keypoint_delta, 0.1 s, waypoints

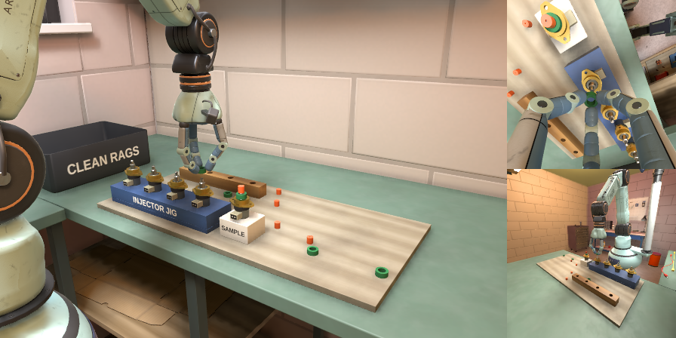R -113 261 790, -1 100 0, -100 -1 9, 16, tips 0 -16 147, 13 8 147, -14 8 147. Base. Camera 398, -1 33 94, 100 2 0

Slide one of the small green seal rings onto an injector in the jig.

R500498496487500499515501497t500503499i497497498m502499499 B500500500
